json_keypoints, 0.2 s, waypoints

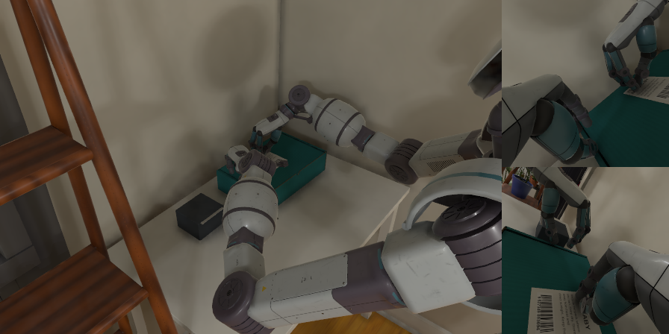R 872 -228 110, 12 23 -97, 42 87 26, 0, tips 19 52 150, 31 62 154, 5 63 155. L 841 -69 122, 36 -16 -92, -86 31 -40, 22, tips 22 -34 154, 29 -76 155, 6 -76 154. Base. Camera 7 775 999, 55 -60 -58, -74 -67 -1
{"right": {"points": [857.5, -255.4, 226.1, 867.8, -236.8, 107.5, 876.2, -219.5, 112.7], "thumb": [18.7, 51.6, 150.1], "index": [31.4, 62.3, 154.2], "middle": [5.4, 63.2, 154.7]}, "left": {"points": [797.1, -49.7, 231.6, 822.6, -62.7, 113.1, 859.1, -76.0, 130.0], "thumb": [22.2, -33.6, 154.0], "index": [29.4, -76.3, 154.9], "middle": [5.6, -76.3, 154.5]}, "base": [0.0, 0.0, 0.000]}

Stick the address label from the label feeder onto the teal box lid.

{"right": {"points": [858.8, -269.2, 223.1, 868.7, -250.6, 104.5, 877.2, -233.2, 109.7], "thumb": [20.7, 53.1, 150.1], "index": [30.8, 60.4, 153.9], "middle": [5.7, 61.5, 154.0]}, "left": {"points": [797.9, -49.1, 224.4, 821.5, -60.8, 105.0, 862.1, -75.7, 123.8], "thumb": [20.2, -29.1, 155.0], "index": [29.4, -76.4, 154.8], "middle": [5.6, -76.1, 154.1]}}
